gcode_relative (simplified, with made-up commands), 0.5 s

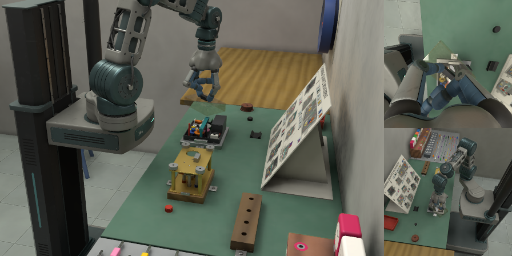R 336 180 124, -1 0 -100, 77 -63 0, 32, tips 0 -24 158, -23 0 98, 0 27 158, -21 0 124. Base. Camera 650 -1205 617, -23 89 -40, 97 26 2

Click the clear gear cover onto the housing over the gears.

G91 G1 X4.4 Y-52.8 Z0.3 A-0.1 B0.0 C-34.1 S17.5
